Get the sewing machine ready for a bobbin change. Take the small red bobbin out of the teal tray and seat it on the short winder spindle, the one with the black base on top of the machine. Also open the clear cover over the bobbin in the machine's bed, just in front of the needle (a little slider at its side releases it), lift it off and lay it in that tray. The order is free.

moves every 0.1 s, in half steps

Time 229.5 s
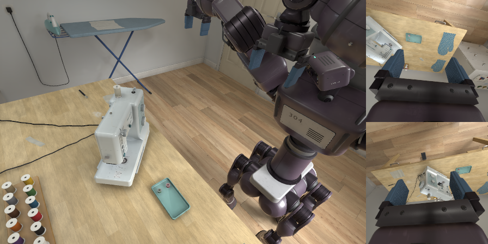C541 R516568477500600501560501420094e544541398 L557557364499600500561500420094e618536307

hold
Re493508501
Re478522500
Re470532499
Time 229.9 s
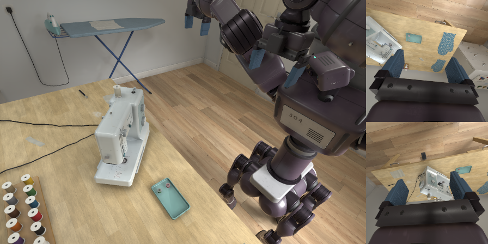C541 R516568477500600501560501420094e542543398 L558557364499600500561500420094e618536307

R500500500e468536498
R504500501508502501500e477534493
R508500501521504502500
R508498497535506503500
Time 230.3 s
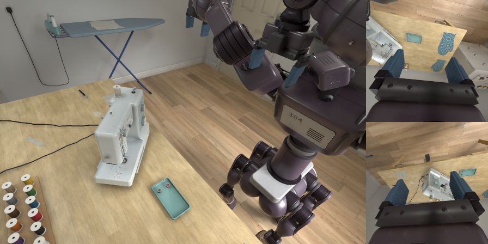C541 R517568477499599510559509420094e538551396 L558557364499600500561500420094e618536307

R508498497545506505500e491576447
R512498498553508506500
R516496498556508505500
R518494492557510503500
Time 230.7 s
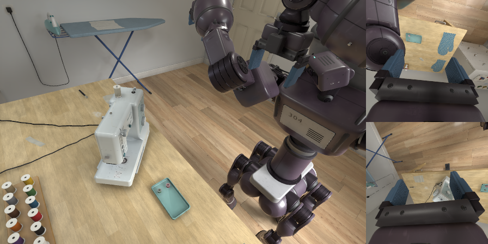C541 R520567476497588547554541426094e536568385 L557557364499600500561500420094e618536307

R520492488556512501500
R519494486553514495500
R522492483552518488500
R524492477552520484500
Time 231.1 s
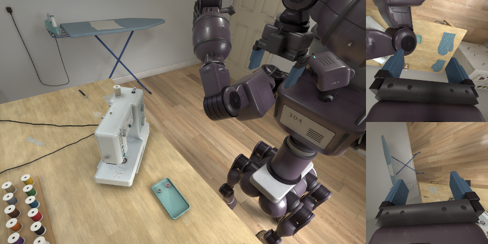C541 R524566473507564576549565441094e536591378 L557557364499600500561500420094e618536307

R526490472552522484500
R526492467552520484500
R525492465552520484500
R524494460548526482500
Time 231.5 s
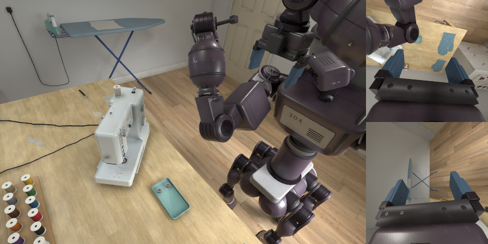C541 R530564466525530592550577461094e536617378 L557557364499600500561500420094e618536307

R524496456543532478500
R524498449539536477500e503600536
R524500445539538477500e505594541
R523500442539538479500e507590548
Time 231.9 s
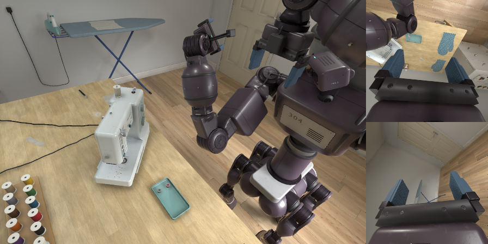C541 R535564455550498587554579471094e537639385 L557557364499600500561500420094e618536307

R519502441539538479500e506588554
R518506438536540480500e507580557
R516512433533544481500e507574557
R512516427531546482500
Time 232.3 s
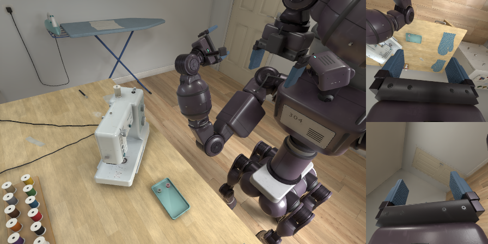C541 R538566442569469565558578475094e539656396 L557557364499600500561500420094e618536307

R511520425529548486500
R509522424529550488500
R507524423527552487500
R503526423527552487500e512546550
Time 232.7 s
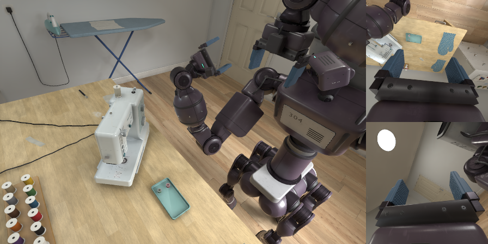C541 R540571426582451531557577472094e541668408 L557557364499600500561500420094e618536307

R498530424526552489500
R494536422526552493500
R492542422524554499500
R490548423524554505500e510526551
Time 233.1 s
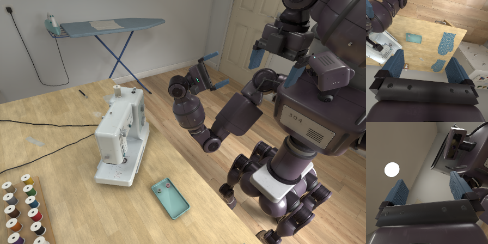C541 R539579410584446490548581467094e544676419 L557557364499600500561500420094e618536307

R485552425523554507500e512524546
R482554426523554507500e512526546
R480556425524554505500e515526545
R479558429525554508500e516524545
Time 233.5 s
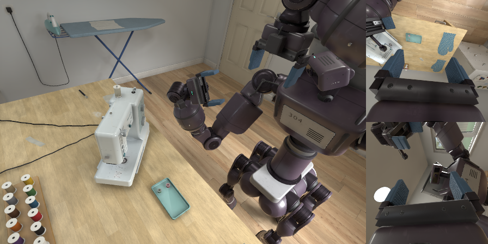C541 R536591395574454452533588466094e547682428 L557557364499600500561500420094e618537307

R477560435523552511500e517520543
R474566440526550517500e513518544
R469572442527550519500
R466574445528548522500
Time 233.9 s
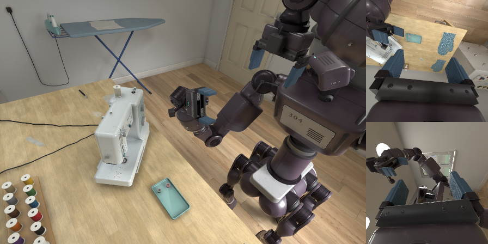C541 R530605382556473421512596476094e551686437 L557557364499600500561500420094e618536307

R466574450529546524500
R467574454529546524500e513510537
R464576455529548524500e518512531
R462578459531544525500e514510529
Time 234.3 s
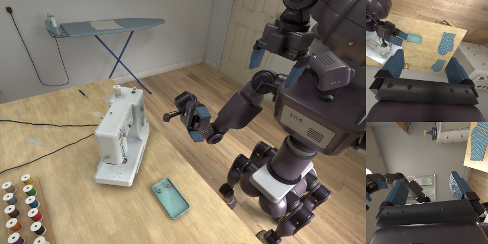C541 R524621372530499404491599496094e554688445 L558557364499600500561500420094e618536307

R464578466533540526460
R463578474536536529460
R463580479537534532460
R464580483539532533500
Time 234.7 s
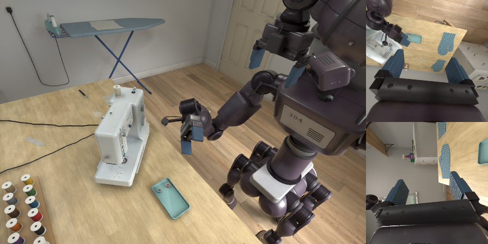C541 R517638367503527404473593525086e555689452 L558557364499600500561500420094e618536307

R465580486539532531500
R463578490539532531460e502502516
R464578492538532530467
R467578496540528529500
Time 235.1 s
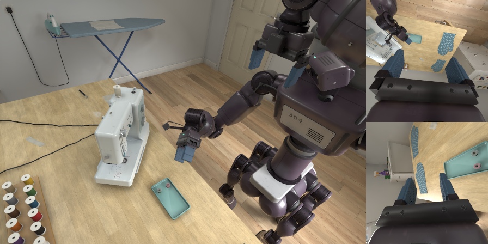C541 R509655365474550417464574556046e556690456 L557557364499600500561500420094e618536307

R470574501545522529500
R470570505547518527500
R472568510547518527500
R478556511541514523500
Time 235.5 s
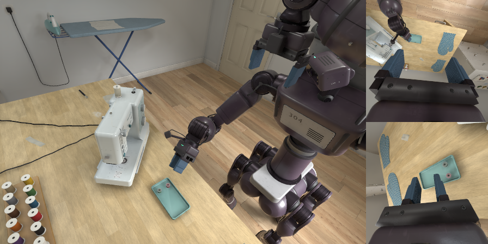C541 R504670366453567442461544581031e553688458 L557557364499600500561500420094e618536307

R484540507530510516500e467476519
R488530502525508514500e423440547
R490530504523508513500e392404560
R487536506525508512500e379376551
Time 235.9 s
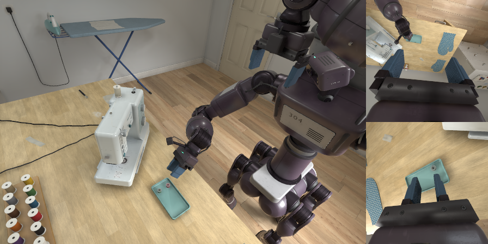C541 R501677367443570458462524590031e539677466 L557557364499600500561500420094e618536307

R486540507529508514500e383362524
R483538510529508514500e403370500
R485532511523508511500e432402486
R491522507517506507500e460438482 L500500500
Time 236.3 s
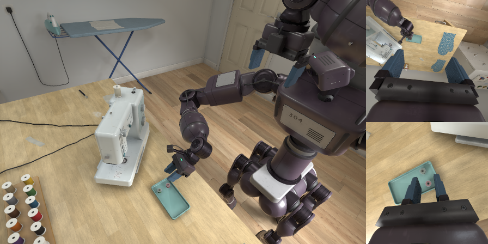C541 R498684369434571474466503594031e520652468 L557557364499600500560500420094e618536307

R497512503e481472488
Re493490495
R500500500500500500500
hold
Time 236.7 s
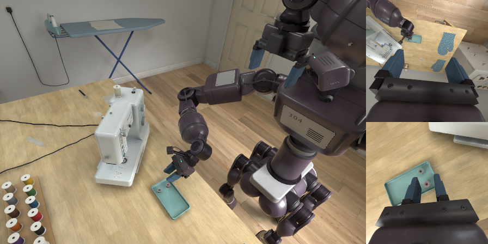C541 R498685370433571476467500594031e517648467 L557557364499600500561500420094e618536307

hold
R496516494e497494492
R490530487e491488484
R487534484e488486480
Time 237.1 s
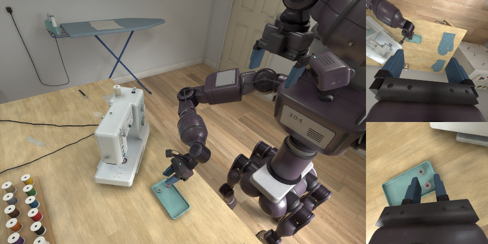C541 R497689368433571477467500594031e516647465 L558557364499600500561500420094e618536307

R490530487e490486481
R494528493e491484486
R497522497e492484488
R501522498e491484490
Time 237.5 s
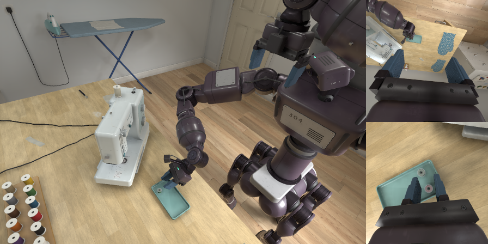C541 R496695366433570477467500594031e514644462 L558557364499600500561500420094e618536307

R500520500e493486491
R500512500
hold
hold
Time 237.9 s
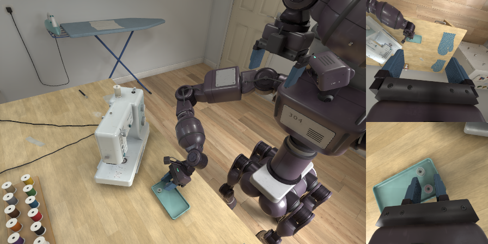C541 R496697367433570476467500594031e514642461 L558557364499600500561500420094e618536307

R500500500501500498493
hold
hold
hold
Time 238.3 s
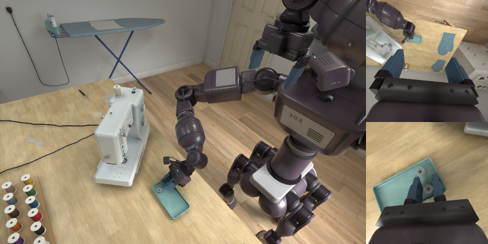C541 R496697367434571477467500594024e514642461 L557557364499600500561500420094e618536307

R500500500500500500493
hold
R500502500500500500493
hold
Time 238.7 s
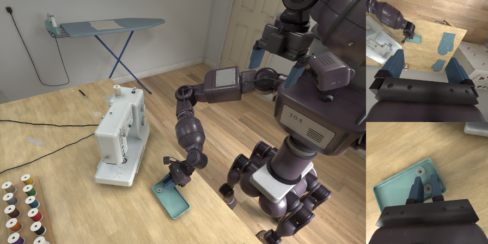C541 R496697366434571477467500594019e514642461 L558557364499600500561500420094e618536307

hold
hold
R502478501
R500452506
R489424522500496500500
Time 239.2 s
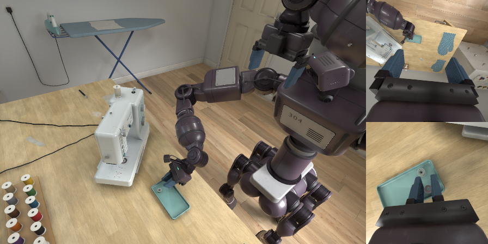C541 R496692367434571477467500594019e513640462 L557557364499600500561500420094e618537307

R481416542502490501500e487430553
R474412559501486503500e492414574
R473416567500486500500e501410584
R472418571500486500500e510406588
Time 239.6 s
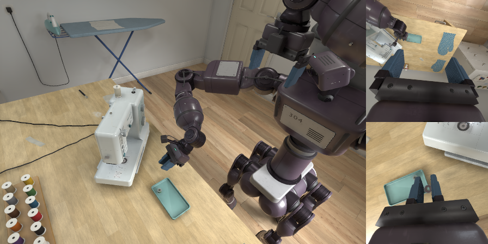C541 R491675378435571471459500591019e511624476 L557557364499600500561500420094e618536307

R470416570500484500500
R470416570500484500500
R472416571500484500500
R472418571500486500500
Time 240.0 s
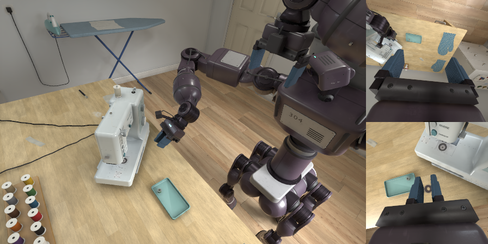C541 R485657392439571464449500586019e517603494 L557557364499600500561500420094e618536307

R470416570502486501500
R470416570502484501500
R472414571500484500500
R471416572500484500500
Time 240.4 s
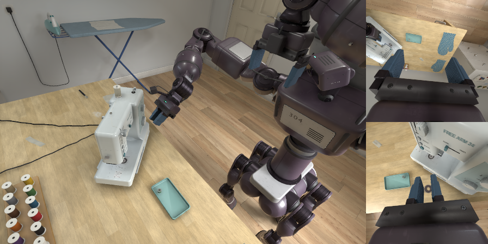C541 R478640407443571458440500580019e530583507 L557557364499600500561500420094e618536307

R467420573500486500500
R461430577500486500500
R454440583500484500500e560450528
R446454588501486503500
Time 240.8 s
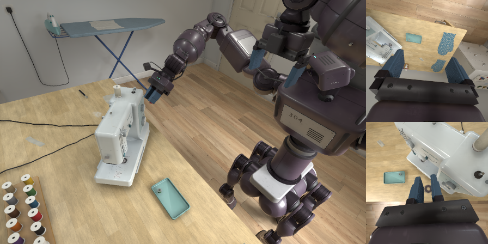C541 R470625423448571452432500573019e544568514 L557557364499600500561500420094e618536307

R439468588501488503500
R439486583502490501500
R443494574500490500500
R456498558500492500500
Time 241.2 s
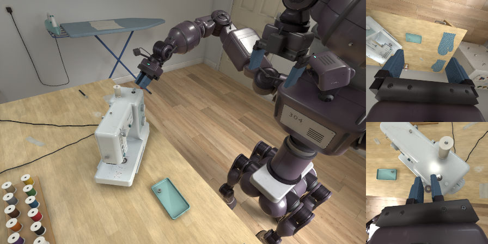C541 R458621440452571448426500567019e548567517 L557557364499600500561500420094e618536307

R469498539
R486498518502498501500
hold
R500502500
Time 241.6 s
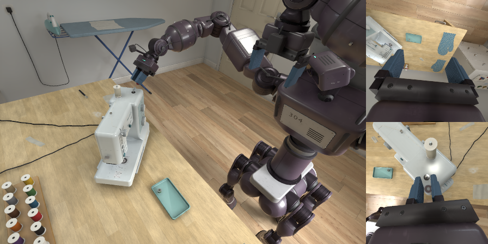C541 R454620445453571447424499566019e547568517 L557557364499600500561500420094e618536307

hold
hold
hold
R490500483498500499500
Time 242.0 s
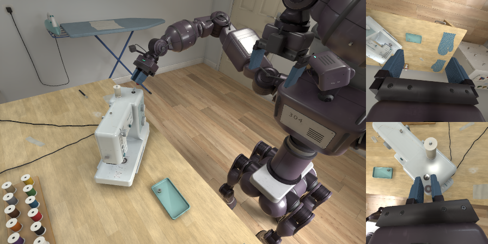C541 R454620445453571447424499566019e547568517 L557557364499600500561500420094e618536307

R480502468499498497500
R477504465
R483504474
R491504486
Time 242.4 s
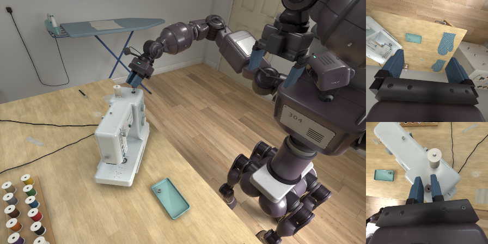C541 R450621439455571446424500565019e542572514 L557557364499600500561500420094e618536307

R496506494
R498510499
R500512500
R500508500
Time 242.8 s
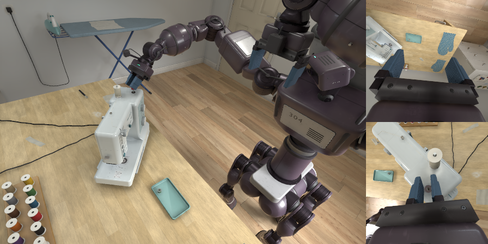C541 R450623439454571446424500565019e541572514 L557557364499600500561500420094e618536307

hold
R500500500
hold
hold
R500504500
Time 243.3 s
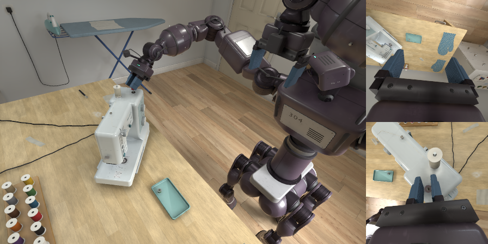C541 R450623439454571446424500565019e541572514 L557557364499600500561500420094e618536307

R500508500
R500512500
R500514500
R500512500
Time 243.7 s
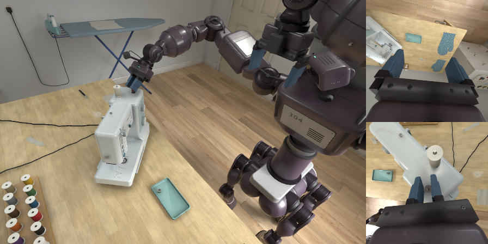C541 R450626439454571446424500565019e540573513 L557557364499600500561500420094e618536307

R500512500
R500512500
R500512500
R500514500
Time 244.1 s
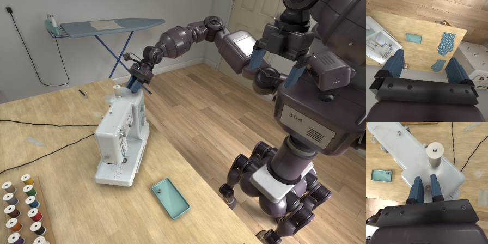C541 R450627439454571446424500565019e540573513 L558557364499600500561500420094e618536307

R500518500
R500500500
R500502500501500498500
hold
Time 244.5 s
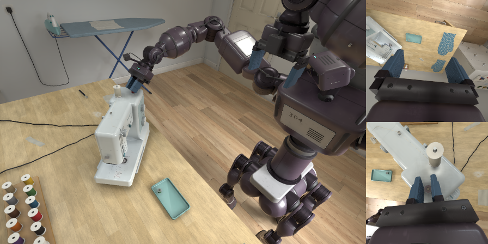C541 R450627439454571446424500565019e540573513 L557558363500600500561500420094e618537307

hold
hold
hold
R500500500501500498510
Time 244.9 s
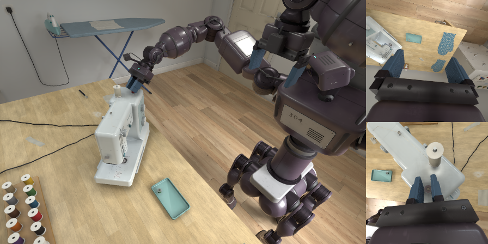C541 R450627439454571446424500565019e540573513 L557557364499600500561500420094e618536307

R500500500501500498508
R500500500500500500500
hold
R500500500
hold
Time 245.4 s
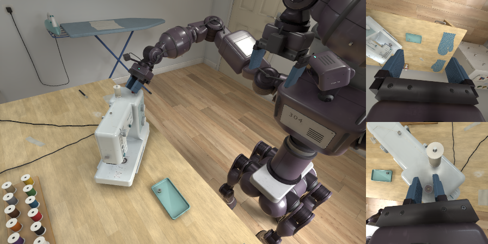C541 R450627439454571446424500565027e540573513 L558557364499600500561500420094e618536307

hold
hold
L500500500
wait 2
R500482500
R501466496
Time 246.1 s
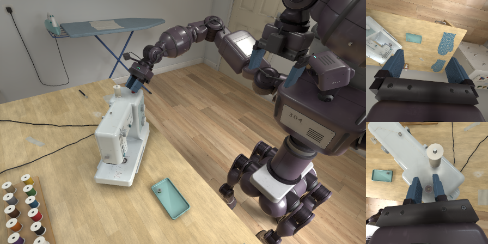C541 R450625438454571446424500565027e540573513 L557557364499600500561500420094e618536307

R507464481495496502500
R518478460491490507500
R527492433485484511500
R536498411479480515500
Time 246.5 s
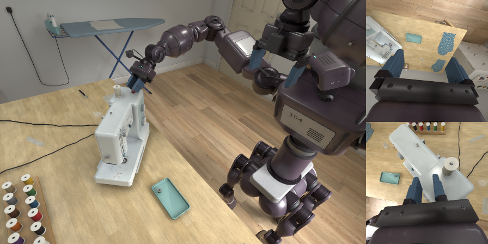C541 R454621428455563437419501559027e540573513 L557557364499600500561500420094e618536307

R543498399474478517500
R547496398472480517536
R550494402471484519500
R549492403469486518500
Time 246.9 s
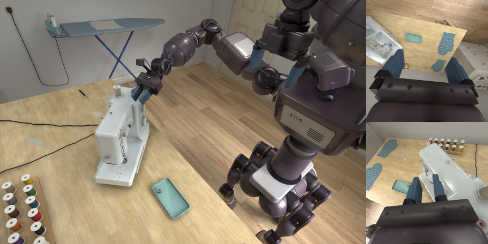C541 R463620408457543421412500548027e536576511 L557557364499600500561500420094e618536307

R548490407467490517500
R544488412465496516500
R540490421464502516500
R534492430464508514500e466528467
